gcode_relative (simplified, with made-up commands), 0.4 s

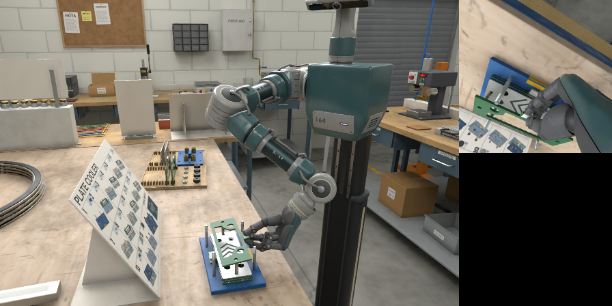R 462 1 75, 72 -67 -18, -12 14 -98, 0, tips 15 39 124, 24 53 126, 6 54 125, -10 42 56, -22 42 51. Base. Camera 1009 478 545, -67 -67 -32, -71 71 0

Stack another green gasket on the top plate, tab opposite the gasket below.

G91 G1 X0.0 Y-0.7 Z-7.6
